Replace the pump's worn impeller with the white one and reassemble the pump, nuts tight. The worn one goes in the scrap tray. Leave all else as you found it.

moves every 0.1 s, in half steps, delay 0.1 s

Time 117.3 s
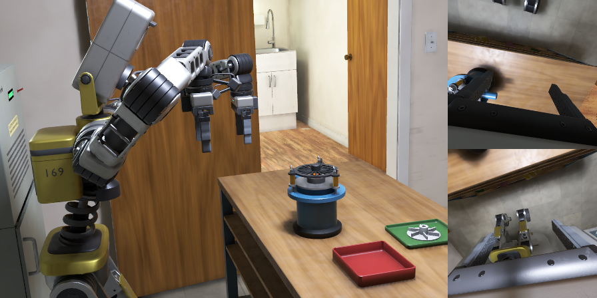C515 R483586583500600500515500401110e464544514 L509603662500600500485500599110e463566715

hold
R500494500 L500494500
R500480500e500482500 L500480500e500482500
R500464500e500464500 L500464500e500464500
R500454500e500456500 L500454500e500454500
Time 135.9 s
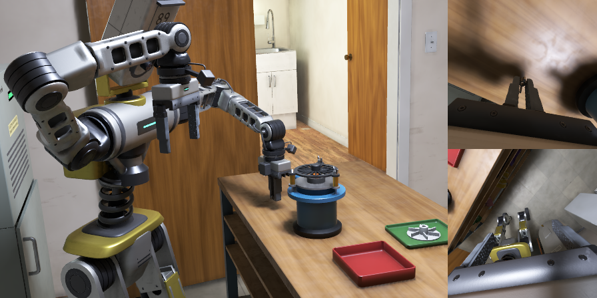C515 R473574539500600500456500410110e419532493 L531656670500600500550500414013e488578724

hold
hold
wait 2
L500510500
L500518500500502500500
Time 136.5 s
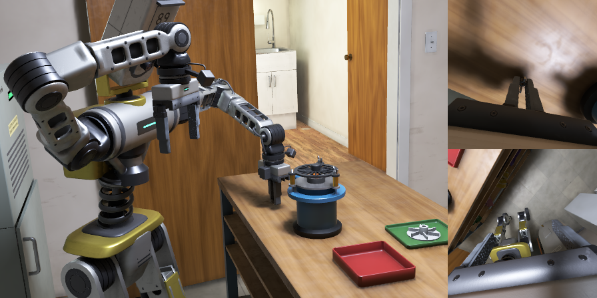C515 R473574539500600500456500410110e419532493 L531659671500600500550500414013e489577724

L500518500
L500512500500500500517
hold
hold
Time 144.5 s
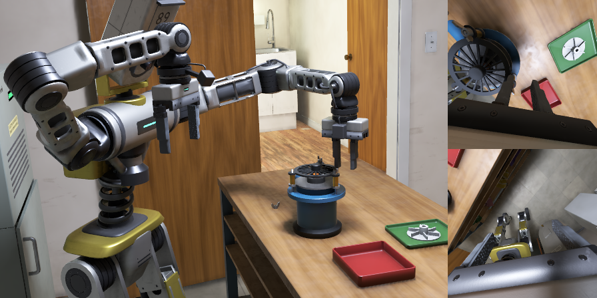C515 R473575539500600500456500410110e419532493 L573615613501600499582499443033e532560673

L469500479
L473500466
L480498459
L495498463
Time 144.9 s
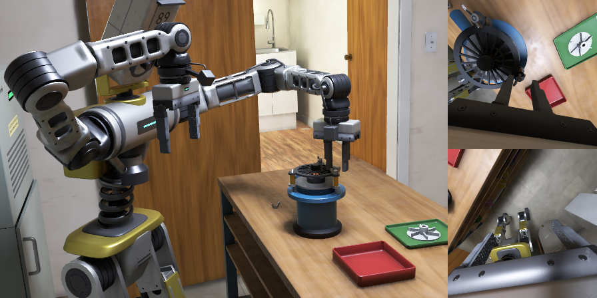C515 R473574539500600500456500410110e419532493 L567615609500600500582500442034e532560673

L512500473
L523500481
L528500488
L532500505
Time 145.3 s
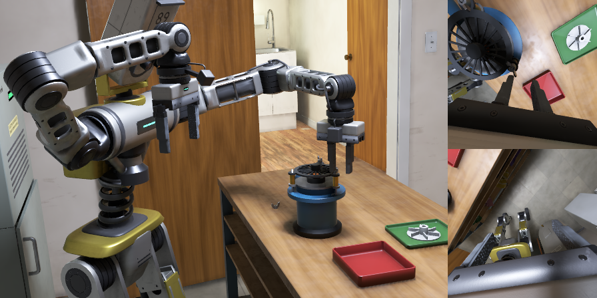C515 R473574539500600500456500410110e419532493 L569615604500600500582500443034e533560667

L531500521
L527500534
L520500539
L505502537
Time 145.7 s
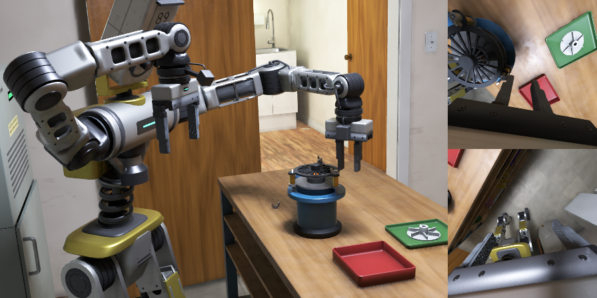C515 R473574539500600500456500410110e419532493 L575615608500600499582500443034e534561667

L486500526e491492531
L477500519
L472500512
L468500497
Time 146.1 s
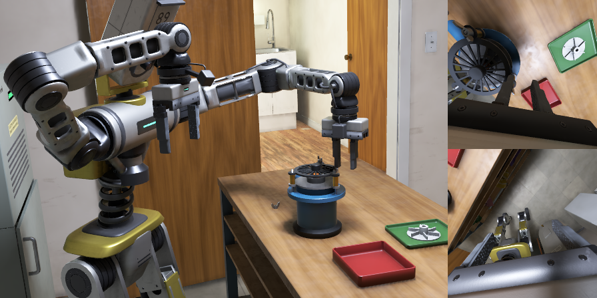C515 R473575539500600500456500410110e419532493 L573615613500600499582499443033e532560673

L469498479
L473498466
L480498461
L497500465
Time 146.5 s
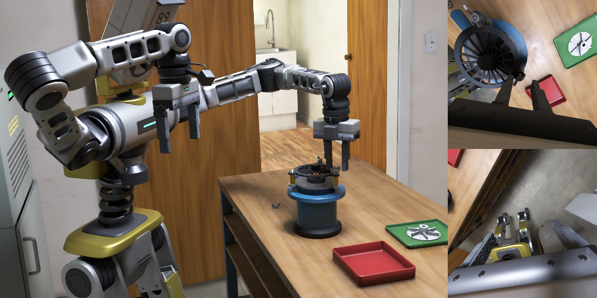C515 R473574539500600500456500410110e419532493 L567615609500600500582500442034e532559673

L514500474
L523500479
L528500486
L532500505
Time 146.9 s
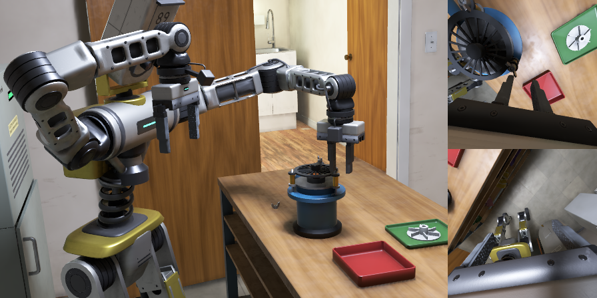C515 R473574539500600500456500410110e419532493 L569615604500600500582500443034e533559667

L531500523
L525500534
L518500539
L505500535
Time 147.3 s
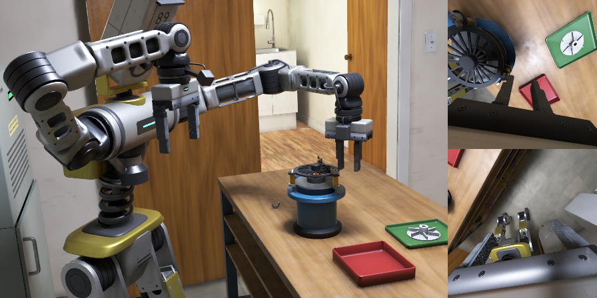C515 R473574539500600500456500410110e419532493 L575615608500600499582500443034e533560667

L488500527
L477500519
L472500512
L468500497
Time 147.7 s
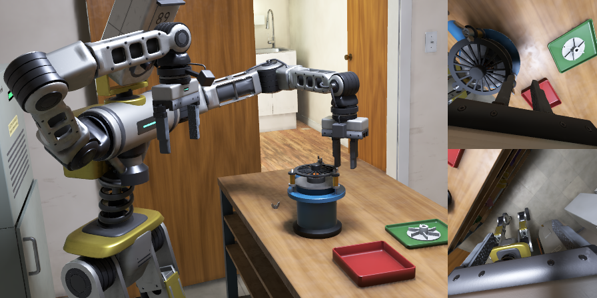C515 R473575539500600500456500410110e419532493 L573615613501600499582499443033e532560673

L469500479
L473500466
L480498461
L497498465
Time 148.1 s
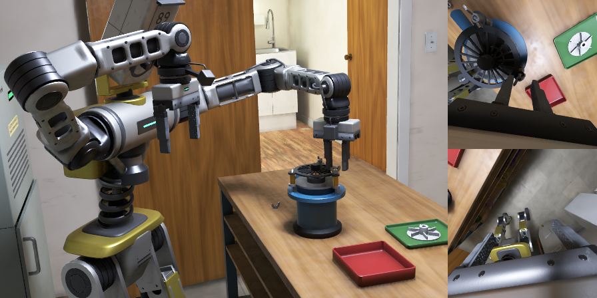C515 R473574539500600500456500410110e419532493 L567615609500600500582500442034e532560673

L512500472
L523500479
L528500488
L532500505
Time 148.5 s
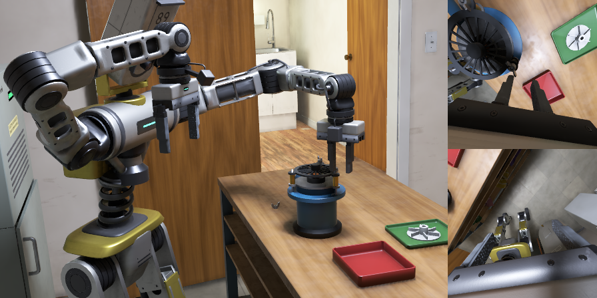C515 R473574539500600500456500410110e419532493 L569615604500600500582500443034e533560667

L531500523
L525500536
L520500539
L505500535
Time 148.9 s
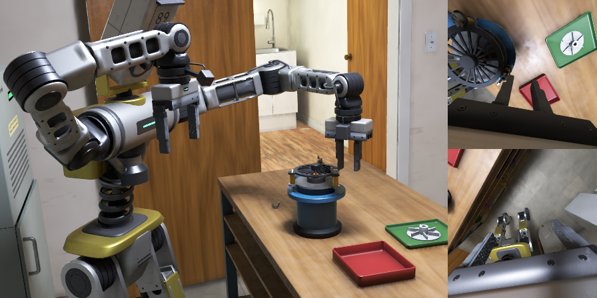C515 R473575539500600500456500410110e419532493 L575614608500600499582500443034e534560667

L488500527e492492529
L477500519
L472500514
L468500497
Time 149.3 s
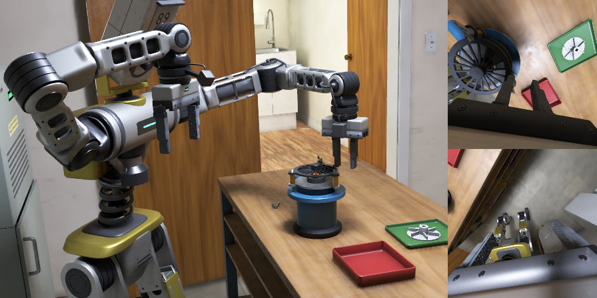C515 R473575539500600500456500410110e419532493 L573614613500600499582499443034e532560673

L470500481
L482500483
L495500493
hold
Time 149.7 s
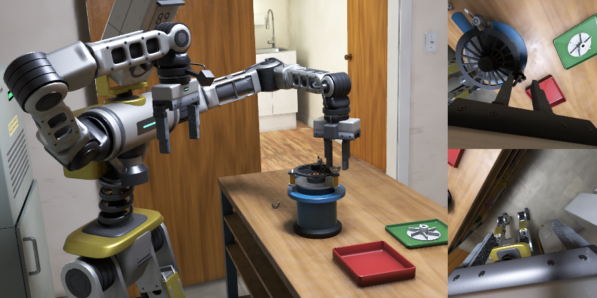C515 R473575539500600500456500410110e419532493 L568614611500600500582500443034e532559674

hold
L495500503500540500500
L491502505500580500500
L493510505500594500500
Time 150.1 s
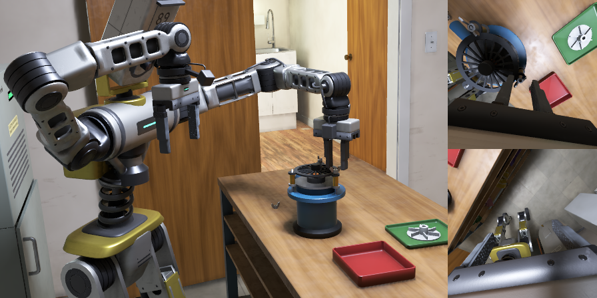C515 R473575539500600500456500410110e419532493 L567614611500600500569500427034e532559674

L498518502500588500466
L500514500500556500500
hold
hold
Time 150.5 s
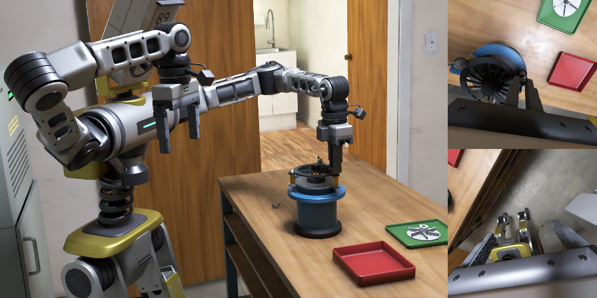C515 R473574539500600500456500410110e419532493 L567617612500600500524500403013e532562675

L500502500500500500500
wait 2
L500500500500484500500
L500498500500468500500
L500494500500462500500
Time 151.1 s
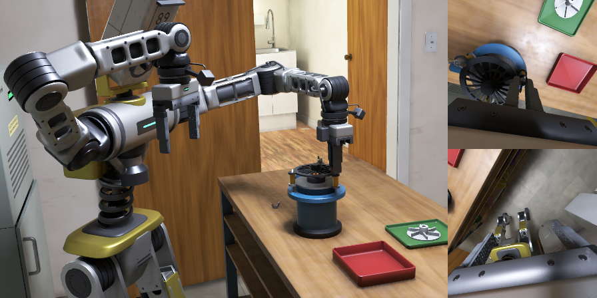C515 R473575539500600500456500410110e419532493 L566617612500600500531500405013e532562675

L500492500500466500500
L500494500500478500500
hold
hold
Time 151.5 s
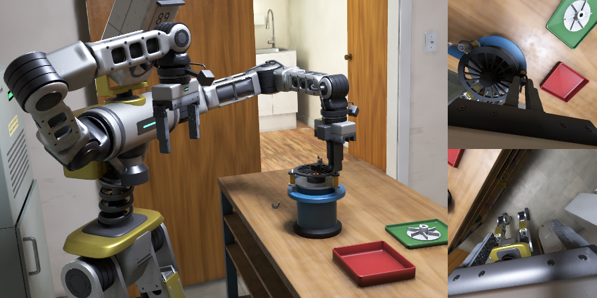C515 R473574539500600500456500410110e419532493 L566616612500600500550500413013e532561675

L500492500
L497486495e499486496
L484490471
L468504443
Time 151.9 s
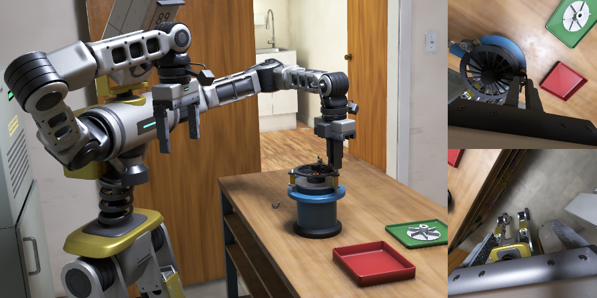C515 R473574539500600500456500410110e419532493 L566614611500600500550500414013e532560675

L462536430500502500500
L460568427
L463588434500502500500
L466594440
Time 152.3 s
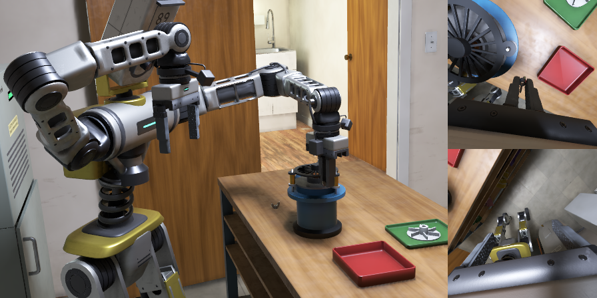C515 R473574539500600500456500410110e419532493 L558624596500600500549500413013e534562665

L468598445
L470598447
L473596451498502500500
L476590456
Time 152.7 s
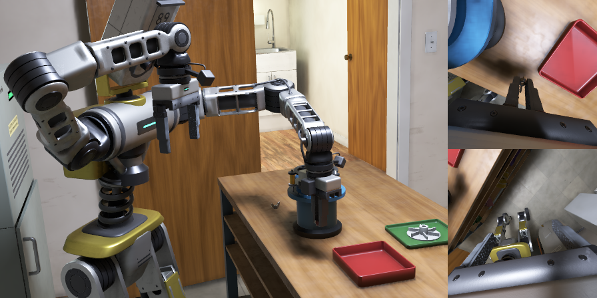C515 R473574539500600500456500410110e419532493 L551645584500600500549500413013e536571654

L483568467
L489542480
L495518491
L498506498
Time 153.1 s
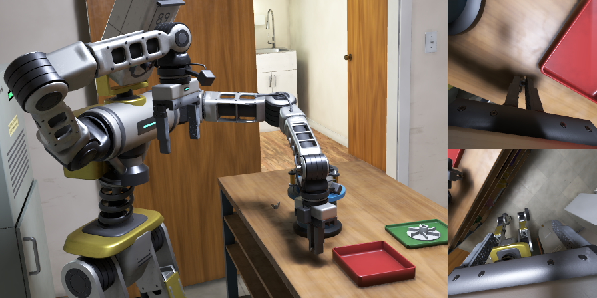C515 R473574539500600500456500410110e419532493 L547658578500600499548499412013e535579645

hold
hold
L500510500502502500500
L500518500
L500518500e499502496
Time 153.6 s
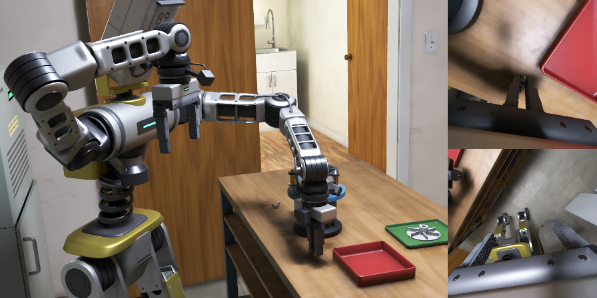C515 R473574539500600500456500410110e419532493 L547659578500600500548500412013e535580645

L500510500500500500518
L500504500
hold
hold
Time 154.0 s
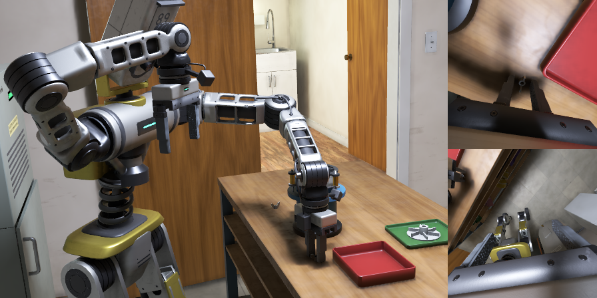C515 R473574539500600500456500410110e419532493 L547662578500600500547500412031e535581644

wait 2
L500496500
L500488500
L500476500
L499462504500504500500
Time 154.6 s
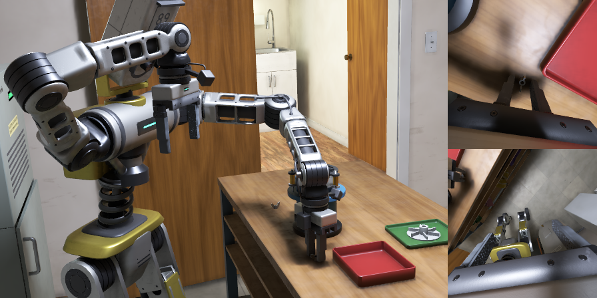C515 R473575539500600500456500410110e419532493 L547661578500600500547500412031e535580644

L505434521500530500500
L510406540500558500500
L512390554500574500500
L513386561500578500500
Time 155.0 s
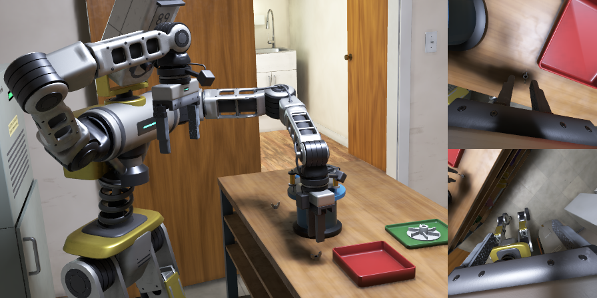C515 R473575539500600500456500410110e419532493 L548647582500600500527500404031e536573651

L514390567502580502500
L515396575502580502500
L520404584500580500500
L522416594500582500500e476472581
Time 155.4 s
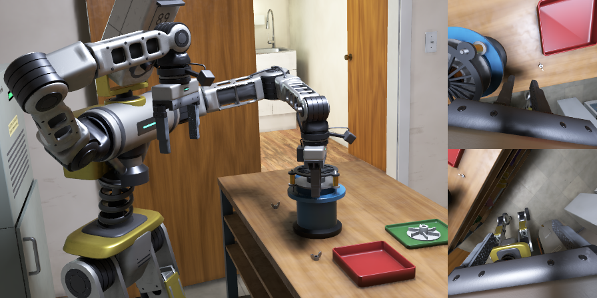C515 R473575539500600500456500410110e419532493 L552623596500600500469500405031e534563666

L524438609502582500500e471484585
L525458617502580500500e467500586
L526484621502580500500e463516585
L525504617500576500500e460522579
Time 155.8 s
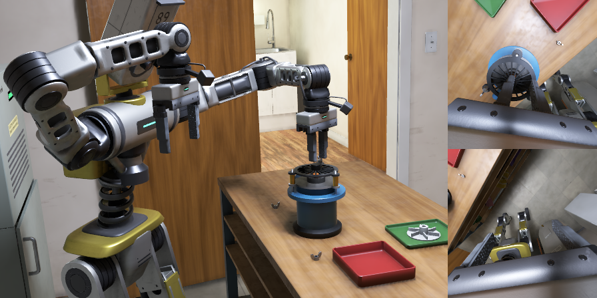C515 R473575539500600500456500410110e419532493 L557608619500600500420500440031e528560685

L521514590500558500500
L514512557502538500500
L506508525502520500500
hold
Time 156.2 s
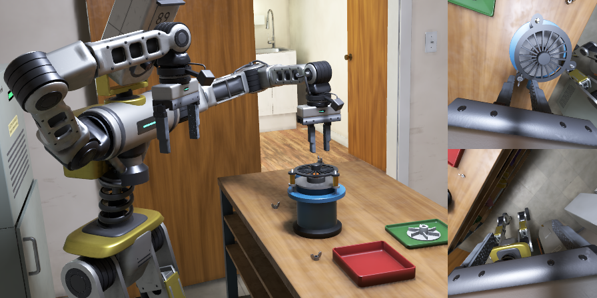C515 R473574539500600500456500410110e419532493 L561610639500600500402500479031e521564698

hold
L500500500
hold
L500508500500498500500
L500518500
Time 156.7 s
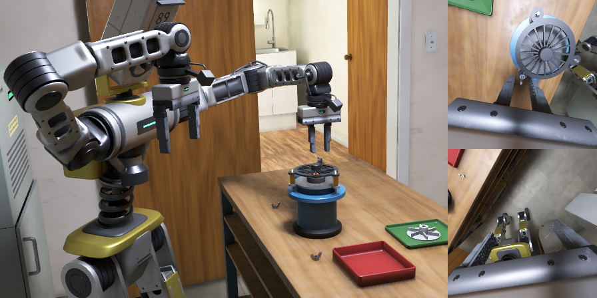C515 R473574539500600500456500410110e419532493 L561610640500600500402500482031e520564699

L500530500500498500500
L500534500
L500526500
L500516500500500500470
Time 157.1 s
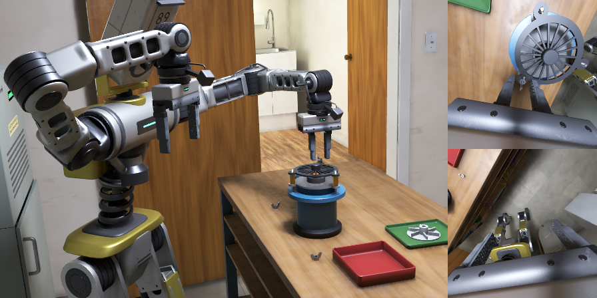C515 R473574539500600500456500410110e419532493 L561617640500600500402500481031e520566699

hold
hold
hold
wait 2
L500500500500476500500
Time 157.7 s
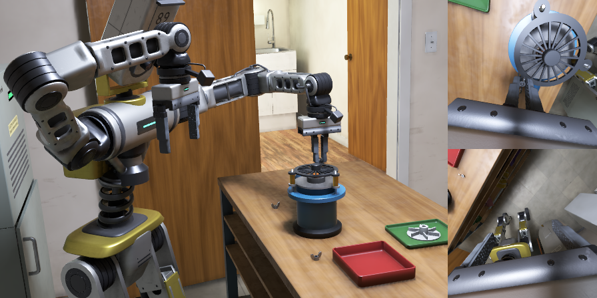C515 R473575539500600500456500410110e419532493 L561618640500600500402500481013e520567699

L500500500500450500500
L500500500500428500500
L500500500500414500500
L500500500500406500500e500492498
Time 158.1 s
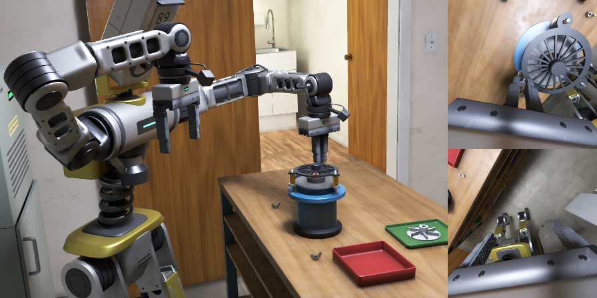C515 R473575539500600500456500410110e419532493 L561618640500600500418500443013e520567699

L500500500500404500500
L500500500500404500500
L500500500500404500500
L500500500500404500500
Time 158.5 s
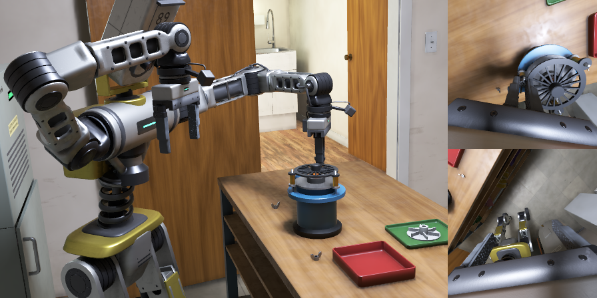C515 R473575539500600500456500410110e419532493 L561618640500600500475500403013e520566699

L500500500500404500500
L500500500500404500500e500492498
L500500498500404500500
L500500498500404500500
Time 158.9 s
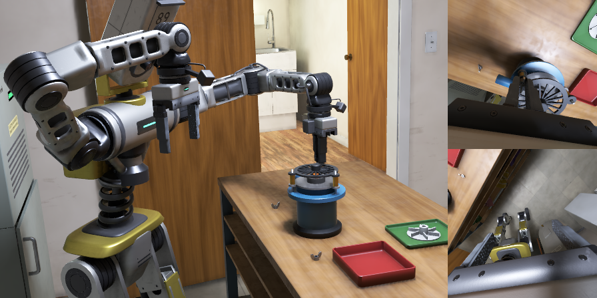C515 R473574539500600500456500410110e419532493 L561618640500600500545500410013e520566699

L500500498500412500522
L500500498500444500500
hold
hold
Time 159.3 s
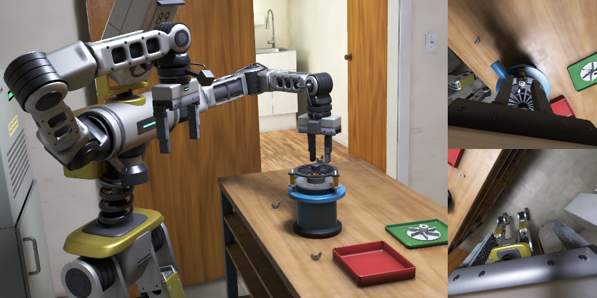C515 R473575539500600500456500410110e419532493 L561618640500600500583500444035e520565699

hold
hold
L495490503
L493480509
L499484520
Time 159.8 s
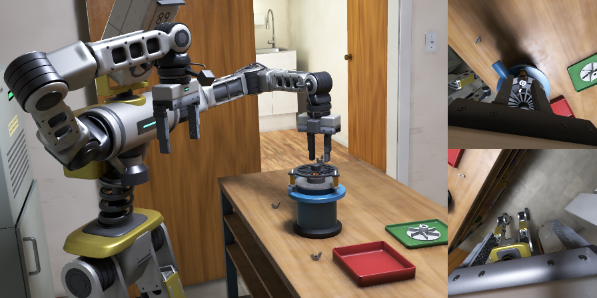C515 R473575539500600500456500410110e419532493 L561616641500600500583500444035e520565700

L507494531
L501500533
L488500527
L477500517
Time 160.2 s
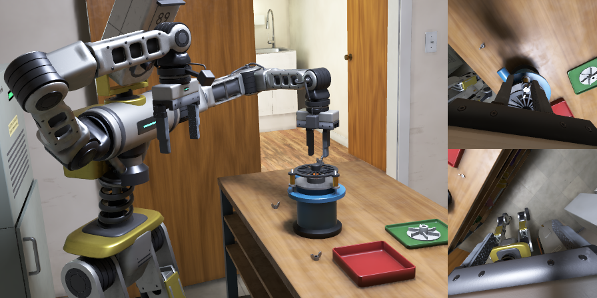C515 R473575539500600500456500410110e419532493 L561615647500600500583500444035e517566703

L470500510
L468500495
L469500479
L475500466
